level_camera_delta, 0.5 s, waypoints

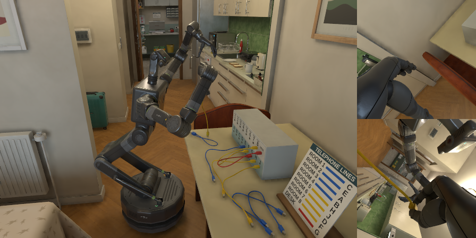R 184 315 1415, 61 7 79, -79 1 61, 0, tips 15 37 124, 16 57 125, 6 45 63, -11 42 56, -22 42 51. L 203 291 1810, 0 100 0, -99 0 15, 96, tips 15 12 123, 21 -106 124, 4 -106 125, -13 -107 122, -28 -104 102. Base. Camera 1557, -1 40 92, 100 2 0

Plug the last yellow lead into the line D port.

R488471349497544494501t504527488i506473486m500500500r500500500l501499500 L500500499 B500500500
